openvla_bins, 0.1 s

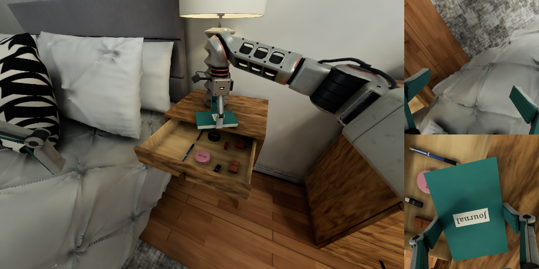R 61 -73 598, -1 78 62, -12 -62 78, 109. L -305 74 200, 0 78 62, -92 24 -30, 144. Camera 452, 0 -78 -62

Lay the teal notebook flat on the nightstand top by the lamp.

138 126 130 128 138 136 180 128 128 128 128 128 128 255
